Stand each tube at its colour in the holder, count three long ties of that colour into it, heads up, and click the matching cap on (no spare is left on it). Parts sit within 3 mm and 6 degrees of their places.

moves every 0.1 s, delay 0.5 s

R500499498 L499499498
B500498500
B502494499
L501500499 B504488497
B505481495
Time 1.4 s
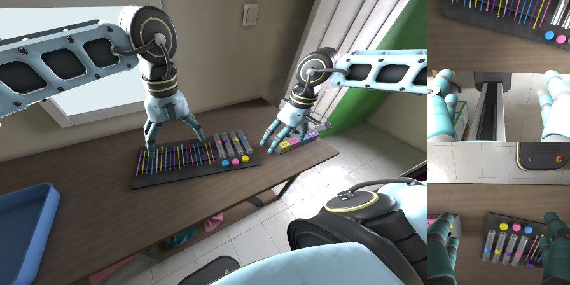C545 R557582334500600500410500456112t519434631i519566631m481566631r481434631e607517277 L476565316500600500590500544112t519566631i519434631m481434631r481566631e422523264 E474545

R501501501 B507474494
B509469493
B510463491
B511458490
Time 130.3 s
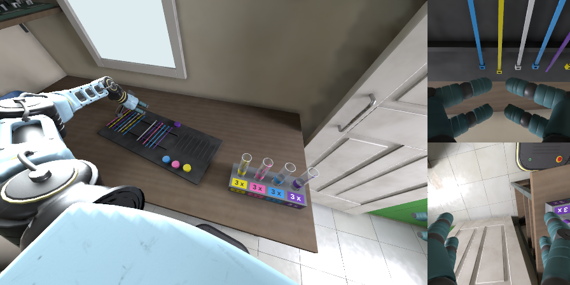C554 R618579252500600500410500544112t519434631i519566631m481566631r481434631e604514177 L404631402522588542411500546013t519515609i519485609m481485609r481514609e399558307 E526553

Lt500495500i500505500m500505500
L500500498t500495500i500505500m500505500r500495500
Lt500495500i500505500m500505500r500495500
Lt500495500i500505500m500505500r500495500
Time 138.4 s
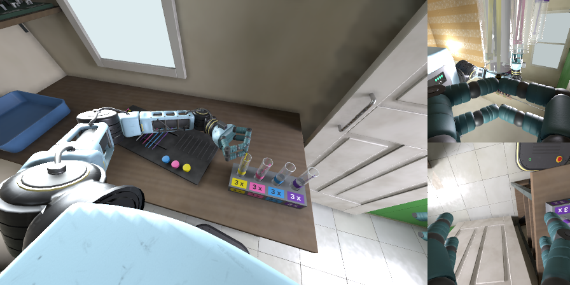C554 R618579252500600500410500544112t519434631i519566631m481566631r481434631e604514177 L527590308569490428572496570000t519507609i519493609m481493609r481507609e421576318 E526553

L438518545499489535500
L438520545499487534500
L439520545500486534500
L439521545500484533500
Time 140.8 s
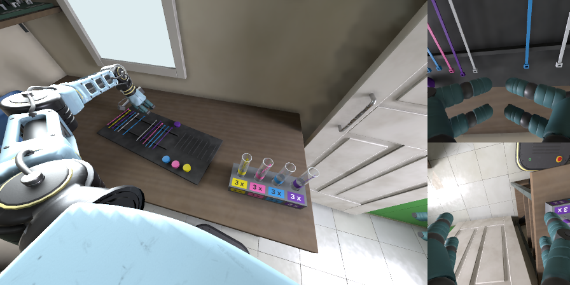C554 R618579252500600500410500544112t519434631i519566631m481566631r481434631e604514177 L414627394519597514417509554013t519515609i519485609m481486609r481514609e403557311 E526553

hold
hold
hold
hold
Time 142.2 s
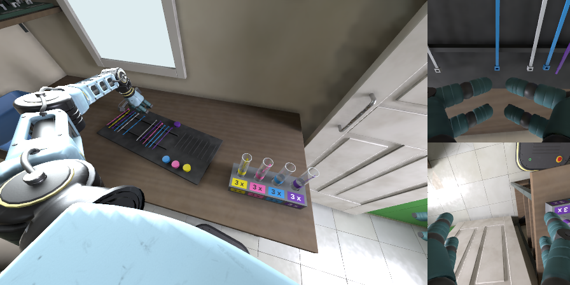C554 R618579252500600500410500544112t519434631i519566631m481566631r481434631e604514177 L408630399511597521411500546013t519515609i519485609m481486609r481514609e406559313 E526553

L502511501
L501507500
hold
Lt500495500i500505500m500505500r500495501
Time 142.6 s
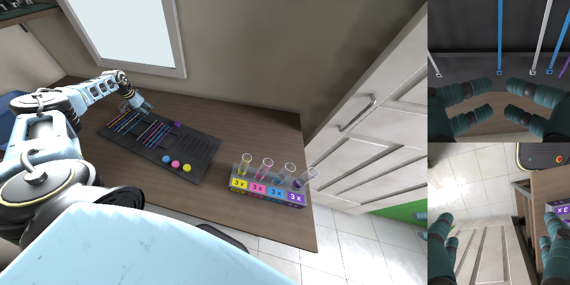C554 R618579252500600500410500544112t519434631i519566631m481566631r481434631e604514177 L408632398511597522411500546013t519515609i519485609m481486609r481514609e404559312 E526553

hold
L500499498t500495500i500505500m500505500r500495500
Lt500495500i500505500m500505500r500495500
Lt500495500i500505500m500505500r500495500
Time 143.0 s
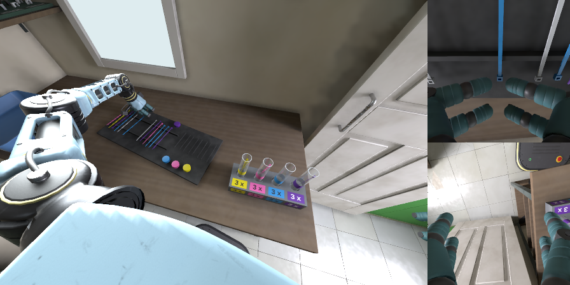C554 R618579252500600500410500544112t519434631i519566631m481566631r481434631e604514177 L408636399511597522411500546013t519515609i519485609m481486609r481514609e406561313 E526553

Lt500495500i500505500m500505500r500495500
Lt500498499i500502499m500502499r500498499
Lt500497497i500506496m500505496r500495496
Lt500495496i500508494m500508494r500492494
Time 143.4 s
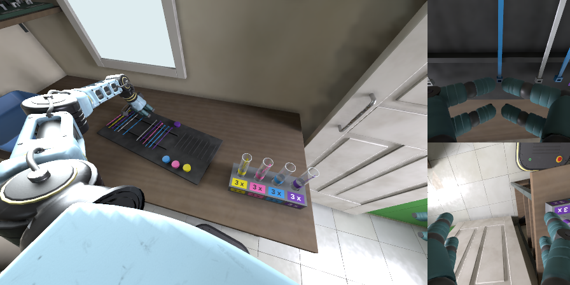C554 R618579252500600500410500544112t519434631i519566631m481566631r481434631e604514177 L408636399511597522411500546005t519510609i519489609m481490609r481510609e407561314 E526553

L500495499t500494496i500509493m500508494r500492494
L501490498500501500500
L506476495499502500500
L514464490498505499500
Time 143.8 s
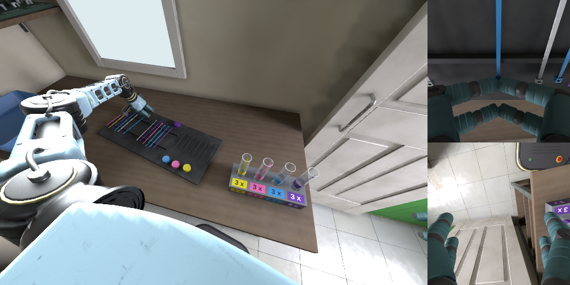C554 R618579252500600500410500544112t519434631i519566631m481566631r481434631e604514177 L408636399511597522411500546000t519506610i519493610m481493610r481507610e406561313 E526553

L529457480496509496500
L542458469494514494500
L552460463493517493500
L556463460493518492500
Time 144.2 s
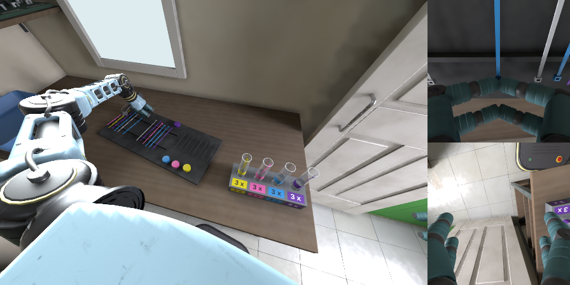C554 R618579252500600500410500544112t519434631i519566631m481566631r481434631e604514177 L408635399511597522412500547000t519506609i519493610m481494608r481506609e406560313 E526553

L558464459493519492500
L558466458493520491500
L559466458493520490500
L559467458493520489500
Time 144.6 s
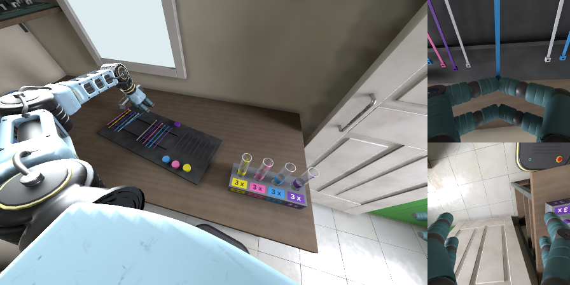C554 R618579252500600500410500544112t519434631i519566631m481566631r481434631e604514177 L417623393516597517416504554000t519506609i519493610m481495608r481506609e400556309 E526553

L559467458493519488500
Re500500499 L559467458494519488500e504494504
L559468457495519488500
L559468457495519487500
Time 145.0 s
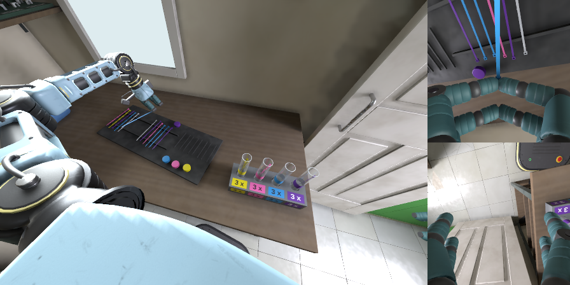C554 R618579252500600500410500544112t519434631i519566631m481566631r481434631e604514177 L434612382525597508428513568000t519506609i519493610m481495608r481506609e396553304 E526553

L559469457495519486500
L559469458496519485500
L559469458496518485500
L560470457497518484500
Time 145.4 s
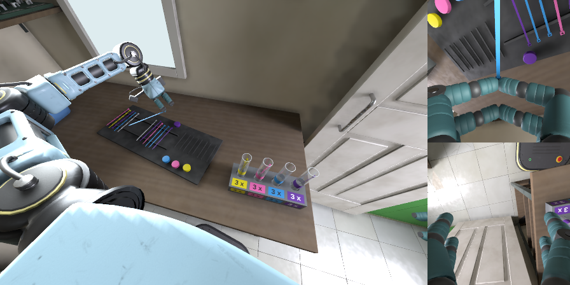C554 R618579252500600500410500544112t519434631i519566631m481566631r481434631e604514177 L457599366538592492450527582000t519506609i519493610m481495608r481506609e396552304 E526553

L560470457497518484500
L560470457498517483500
L560470457498517482500e523498519
L560470456498516481500e525498519
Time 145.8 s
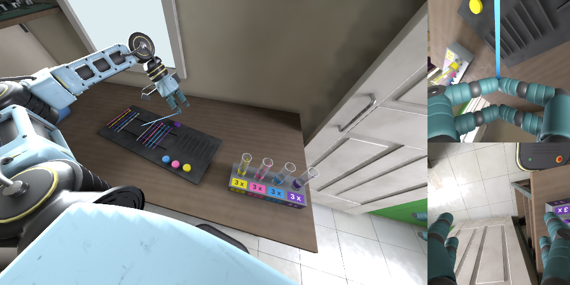C554 R618579252500600500410500544112t519434631i519566631m481566631r481434631e604514177 L477589351548585479474536589000t519506609i519493610m481495608r481506609e399550307 E526553

L560471457498515481500e527500520
L560472457499515480500e533501521
L560472457499514479500
L560472457499514479500
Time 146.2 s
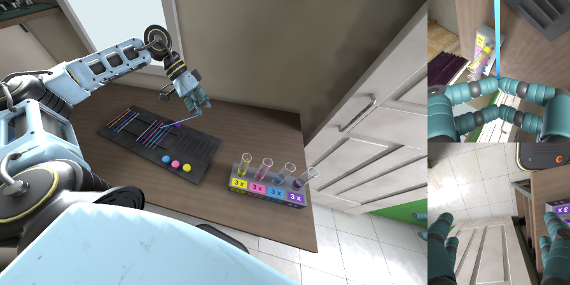C554 R618579252500600500410500544112t519434631i519566631m481566631r481434631e604514177 L498578337556576466500541591000t519506609i519493610m481495608r481506609e404550313 E526553

L560473456499513478500
L561474456500513477500
L561475456500512476500
L562477457500511476500
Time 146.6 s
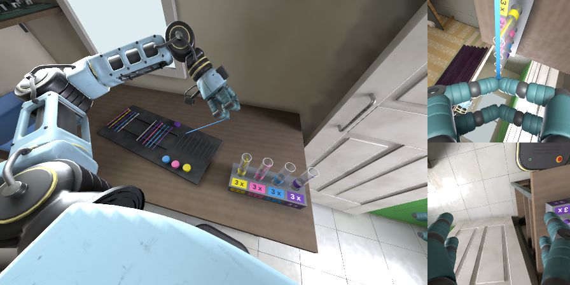C554 R618579252500600500410500544112t519434631i519566631m481566631r481434631e604514177 L518568322563563454525539588000t519506609i519493610m481495608r481506609e414550320 E526553

L562480457500510474500
L561486458500509474500
L552498465500507476500
L540510474500505479500
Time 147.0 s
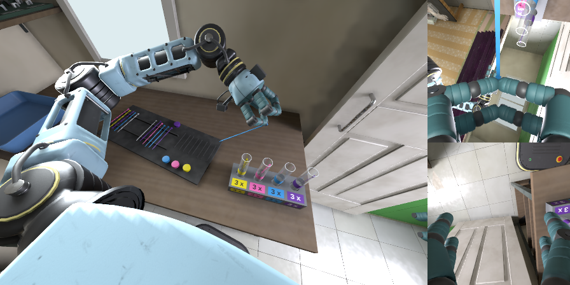C554 R618579252500600500410500544112t519434631i519566631m481566631r481434631e604514177 L539559308568547443548531582000t519506609i519493610m481495608r481506609e429551327 E526553

L523515485500503486500
L509513494500501492500
hold
L499503499
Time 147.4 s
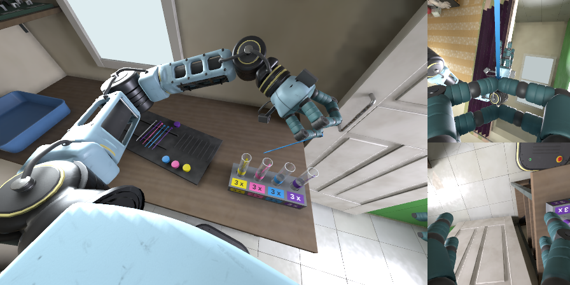C554 R618579252500600500410500544112t519434631i519566631m481566631r481434631e603514177 L561552293569528434565514574000t519506609i519493610m481495608r481506609e448557330 E526553

hold
L499500499
hold
hold
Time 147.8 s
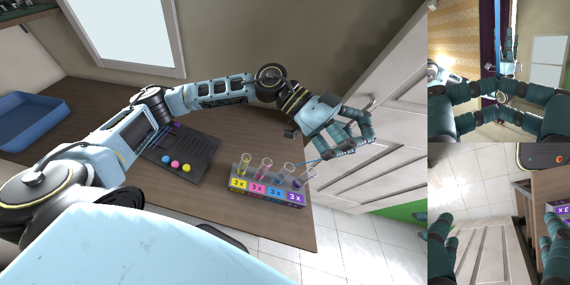C554 R617579252500600500410500544112t519434631i519566631m481566631r481434631e603514177 L571555287570516430571502571000t519506609i519493610m481495608r481506609e458566328 E526553

hold
L498499500
L497499500
hold
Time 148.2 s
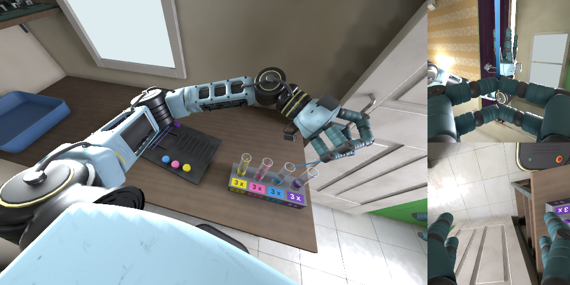C554 R618579252500600500410500544112t519434631i519566631m481566631r481434631e603514177 L572556287570515430571500571000t519506609i519493610m481495608r481506609e459567328 E526553

hold
hold
hold
L498503501499500500500
L497507504499499500500
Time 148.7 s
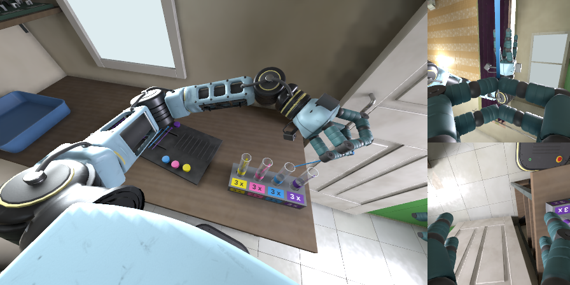C554 R618579252500600500410500544112t519434631i519566631m481566631r481434631e603514177 L571556287570515430571500571000t519506609i519493610m481495608r481506609e458567328 E526553

L495516507498499500500
L492525510
L488532512
L484534514
L481533515501500500500
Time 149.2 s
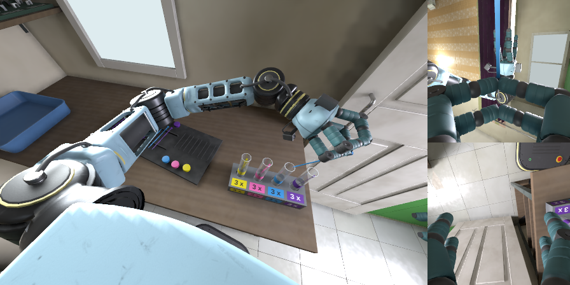C554 R618579252500600500410500544112t519434631i519566631m481566631r481434631e603514177 L571557287570514430571501571000t519506609i519493610m481495608r481506609e458567328 E526553

L480533516502500499500
L482535513503500498500
L485538510503500498500
L488540507503500498500
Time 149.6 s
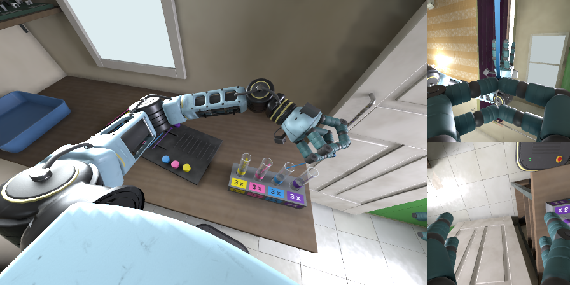C554 R617579252500600500410500544112t519434631i519566631m481566631r481434631e603514177 L569565291571513431570502572000t519506609i519493610m481495608r481506609e455572327 E526553

L491538505502500498500
L493531503502500498500
L495521502
L497511501
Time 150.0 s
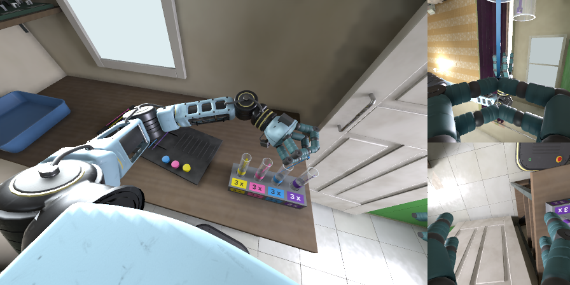C554 R618579252500600500410500544112t519434631i519566631m481566631r481434631e603514177 L563577296571513431570499572000t519506609i519493610m481495608r481506609e448578325 E526553

hold
hold
hold
hold
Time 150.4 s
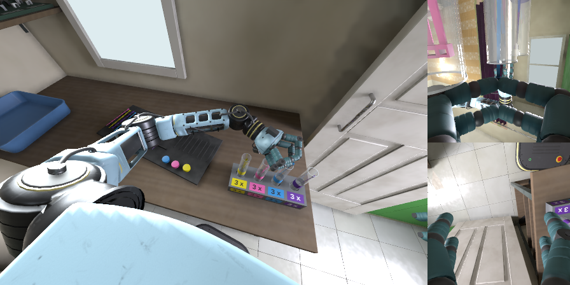C554 R618579252500600500410500544112t519434631i519566631m481566631r481434631e603514177 L560590298571513431570496572000t519506609i519493610m481495608r481506609e445584321 E526553

L499498499t500497497i500505497m500504497r500496497
L499497499t500499500i500501500m500499500r500499500
L499495500t500502500i500498500m500498500r500502500
L497491501501500500500t500508500i500493500m500493500r500507500
L488482506504501500500t500509500i500493499m500493500r500508500
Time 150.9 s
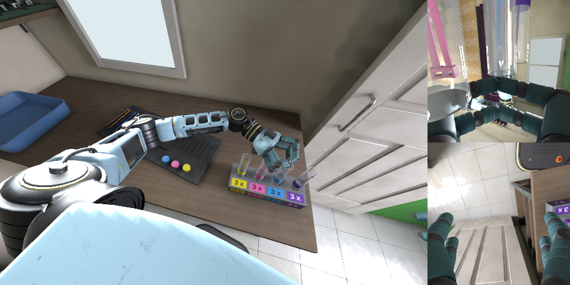C554 R618579252500600500410500544112t519434631i519566631m481566631r481434631e603514177 L560592298572513431570495572000t519506609i519493610m481495608r481506609e445586321 E526553

L476475514509502501500r500507500
L459479524516504502500t500503500m500496500
L445489533521506503500
L437501538524508503500
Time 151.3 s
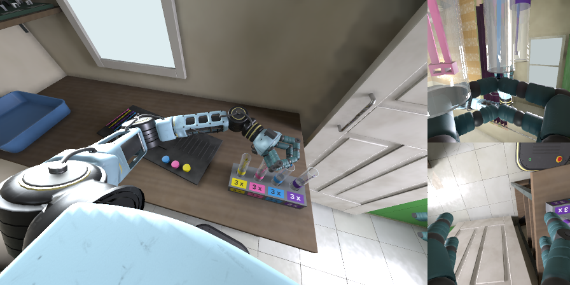C554 R618579252500600500410500544112t519434631i519566631m481566631r481434631e603514177 L560591298572514431570495572000t519506610i519492610m481493609r481506609e445585321 E526553

L435508540524510503500
L435514540524511504500e469478497
L436517540523512504500e471480495
L436519539523512505500
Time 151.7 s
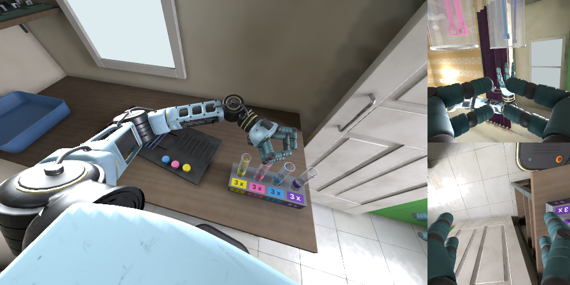C554 R618579252500600500410500544112t519434631i519566631m481566631r481434631e603514177 L553585302570521432571490570013t519515610i519486609m481486609r481514609e439579323 E526553

L436521539522513505500
L437522539522513506500
L437523539521514506500
L437523539520514506500
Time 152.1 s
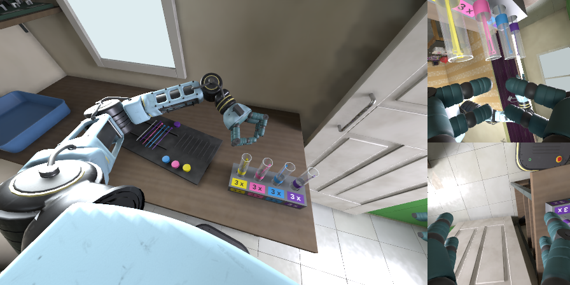C554 R618579252500600500410500544112t519434631i519566631m481566631r481434631e604514177 L532587316563542435577474558013t519515610i519486609m481485609r481515609e426571323 E526553

L438524539520515506500
L438524539519515507500
L438525539519516507500
L438525538518516508500
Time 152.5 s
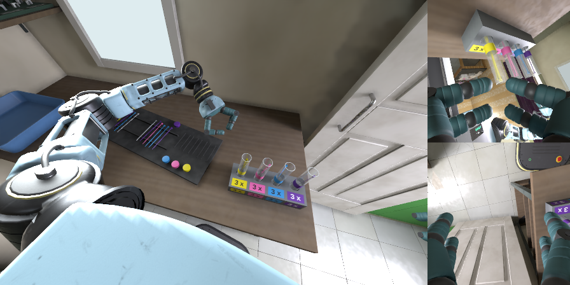C554 R618579252500600500410500544112t519434631i519566631m481566631r481434631e604514177 L510594329552561440585465539013t519515610i519486609m481485609r481515609e417566320 E526553

L438526538518516508500
L438526538517517509500
L438527538516517509500
L438527538515517510500
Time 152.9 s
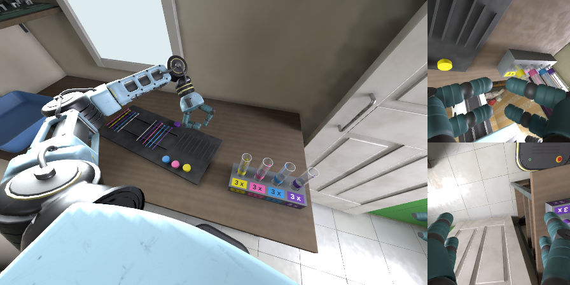C554 R618579252500600500410500544112t519434631i519566631m481566631r481434631e604514177 L489603343539577449592464516013t519515610i519486609m481485609r481515609e412563318 E526553

L439527538515517510500
L439527538515517511500
L441527536514517511500
L447526532512516510500
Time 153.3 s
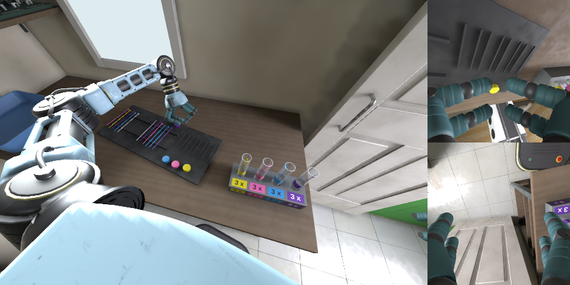C554 R618579252500600500410500544112t519434631i519566631m481566631r481434631e604514177 L470610355526588459595470495013t519515610i519486609m481485609r481515609e410562316 E526553

L455523527510514509500
L469517518507509507500
L482511510505506504500
hold
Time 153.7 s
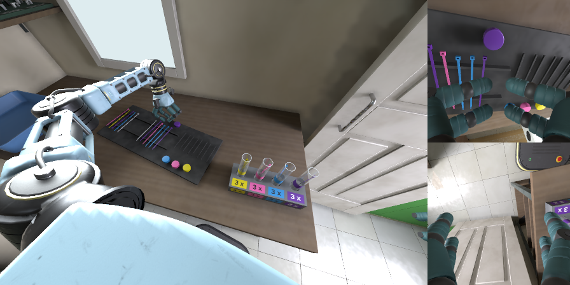C554 R618579252500600500410500544112t519434631i519566631m481566631r481434631e604514177 L446621371508596473594484469013t519515610i519486609m481485609r481515609e410563316 E526553

hold
L499500499501500501500
hold
hold
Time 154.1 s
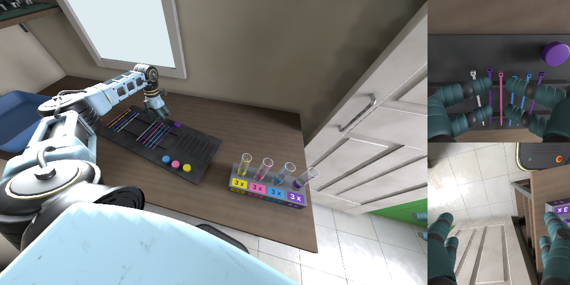C554 R618579252500600500410500544112t519434631i519566631m481566631r481434631e604514177 L430629381495599484588497453013t519515610i519486609m481485609r481515609e412564317 E526553

L500501497
L500503495500499500500
L499506495
L499508496
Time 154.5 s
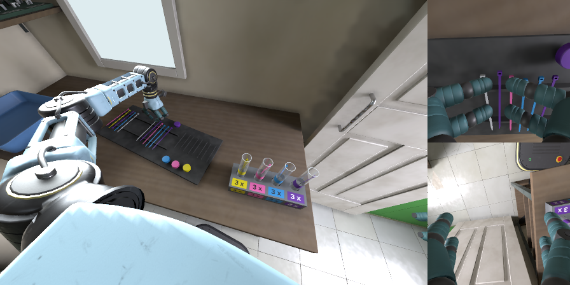C554 R618579252500600500410500544112t519434631i519566631m481566631r481434631e604514177 L428631382493599486587500451013t519515610i519486609m481485609r481515609e411564317 E526553

L499512497e501501500
L499514497e502501502
L499512497
L499507498
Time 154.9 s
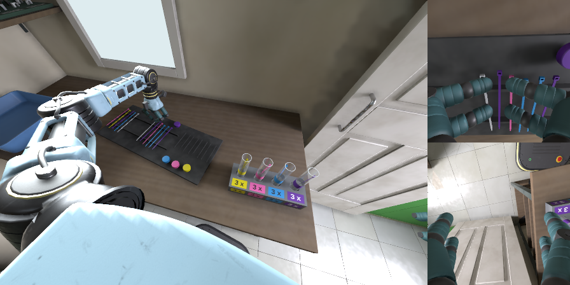C554 R618579252500600500410500544112t519434631i519566631m481566631r481434631e604514177 L428631382493599487588500452013t519515610i519486609m481485609r481515609e411564316 E526553

L499503498
Lt500494499i500505500m500505500r500495500
L500500499
L501500500i500505500r500495500
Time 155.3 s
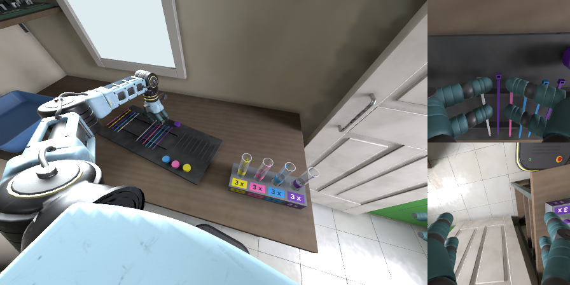C554 R618579252500600500410500544112t519434631i519566631m481566631r481434631e604514177 L428635381493599486588500452013t519515610i519486609m481485609r481515609e411565316 E526553

Lt500495500i500505500m500505500r500495500
Lt500495500i500505500m500505500r500495500
L500499500i500505500m500505500r500495500
Lt500499500i500501499m500501500r500499499
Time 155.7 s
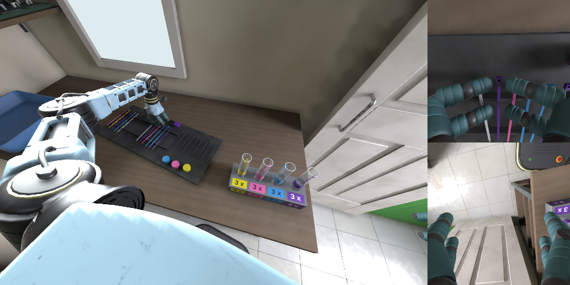C554 R618579252500600500410500544112t519434631i519566631m481566631r481434631e604514177 L428637380493599486588500452012t519514609i519486609m481486609r481514609e411565316 E526553

Lt500498498i500504497m500503498r500496497
L500499499t500496496i500507494m500506495r500494494
L500495499t500494496i500509493m500508494r500491494
L500489499
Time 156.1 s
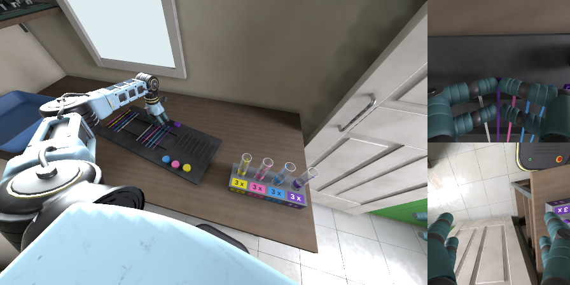C554 R618579252500600500410500544112t519434631i519566631m481566631r481434631e604514177 L428637380493599486588500452000t519507609i519492609m481492609r481508609e411565316 E526553

L502473498r500493495
L505458496500501499500
L515444491499503497500
L527439484498506494500
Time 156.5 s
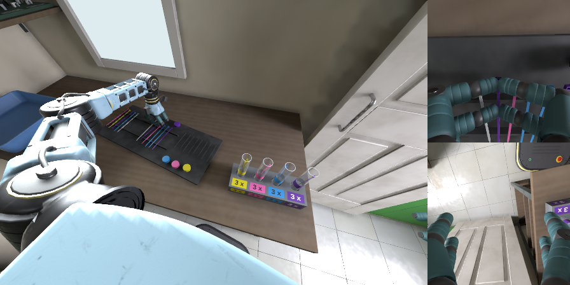C554 R618579252500600500410500544112t519434631i519566631m481566631r481434631e604514177 L428637381493599486588500452000t519506609i519493610m481494609r481506608e411565316 E526553

L539440478498508492500
L547445473498510490500
L553452469497512488500
L557457467497513487500
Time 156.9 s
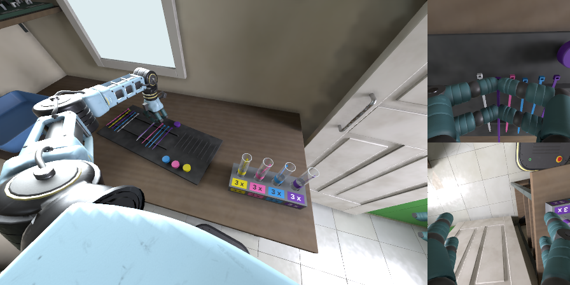C554 R618579252500600500410500544112t519434631i519566631m481566631r481434631e604514177 L428632380493599487588500452000t519506609i519493610m481494608r481505608e409562315 E526553

L560462466498513486500
L562465465498513486500
L563467464499513485500
L563469464499514485500
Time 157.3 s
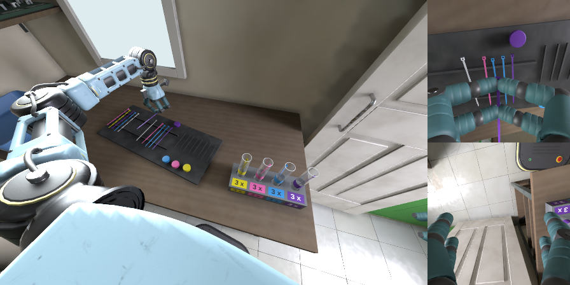C554 R618579252500600500410500544112t519434631i519566631m481566631r481434631e604514177 L438612375498599487584494446000t519506609i519493610m481494608r481505608e406557313 E526553

L564472463500514484500e511497509
L565473463501514484500e515499511
L565475462501514484500e517500512
L566476462502513483500
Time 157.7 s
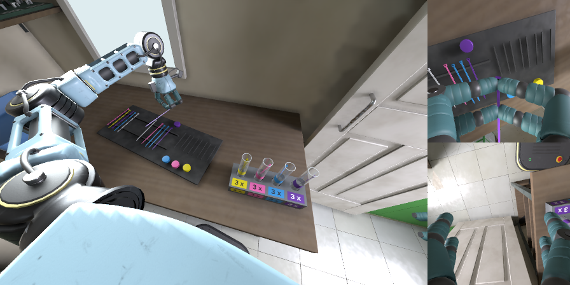C554 R618579252500600500410500544112t519434631i519566631m481566631r481434631e604514177 L461596363512598484572480433000t519505609i519493610m481494608r481505608e406556314 E526553

L566478462503513483500
L566478462503513483500
L566479462504513483500
L566480462504513483500
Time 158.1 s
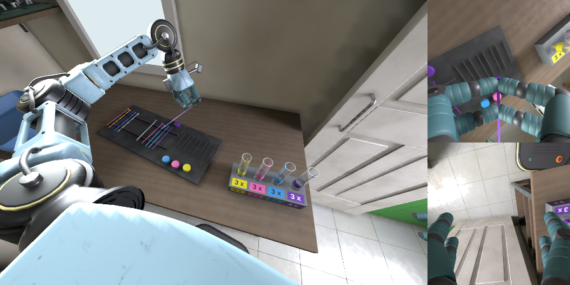C554 R618579252500600500410500544112t519434631i519566631m481566631r481434631e604514177 L483586351526595482555470422000t519505609i519493610m481494608r481505608e410555317 E526553

L567481461506513482500
L567482461506512482500
L567483461507512482500
L567484461507511482500e544501509
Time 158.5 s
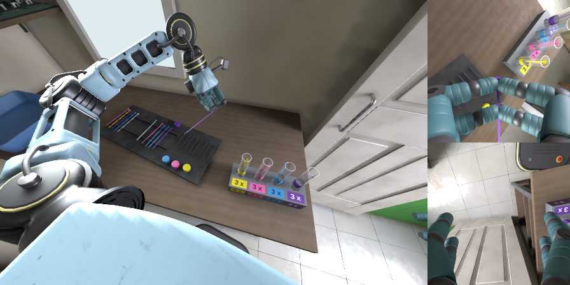C554 R618579252500600500410500544112t519434631i519566631m481566631r481434631e604514177 L503579340538591481539466415000t519505609i519493610m481494608r481505608e418556322 E526553

L567485461508511482500
L567486460509511482500
L567487460509511481500
L567489460510510481500
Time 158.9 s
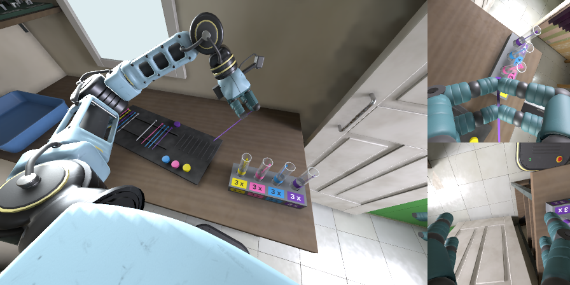C554 R618579252500600500410500544112t519434631i519566631m481566631r481434631e604514177 L529572326553582479516466407000t519505609i519493610m481494608r481505608e431557327 E526553

L567491460510509481500
L565494461511509481500
L558499464510508482500
L547504470509506484500
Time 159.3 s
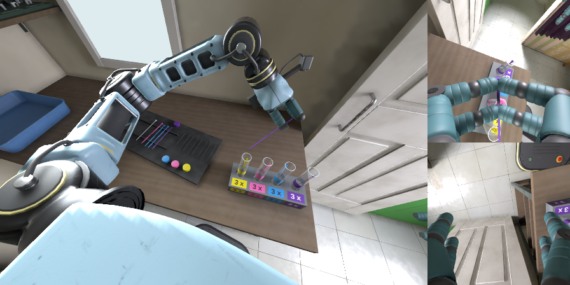C554 R618578252500600500410500544112t519434631i519566631m481566631r481434631e603514177 L552566313565573478497474404000t519505609i519493610m481494608r481505608e447557330 E526553

L529507480507504489500
L514508489504502493500
hold
L500503498
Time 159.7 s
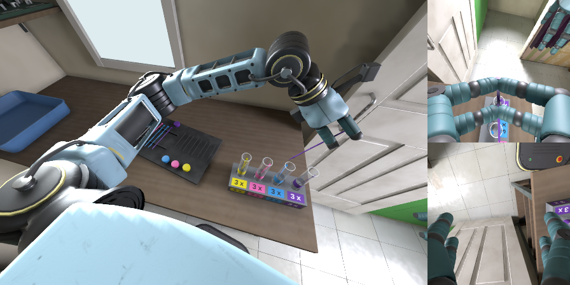C554 R618579252500600500410500544112t519434631i519566631m481566631r481434631e603514177 L576563300576562478482487403000t519505609i519493610m481494608r481505608e465558328 E526553

hold
hold
hold
hold
